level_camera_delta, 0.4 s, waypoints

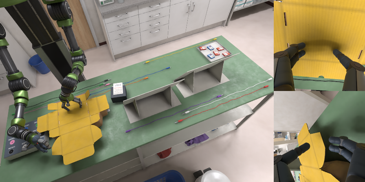R -647 974 288, 68 62 -39, -67 74 2, 45, tips 0 -31 129, 12 30 131, -12 30 130. L -558 973 589, 6 99 -11, -94 2 -34, 74, tips 0 46 145, 12 -45 147, -12 -46 147. Base. Camera 1078, -8 81 59, 100 9 0

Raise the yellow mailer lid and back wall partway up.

R550510520494494495501t500501500i500500500m500500500 L500510502500500500499t500500500i500501500m500503501 B500500500
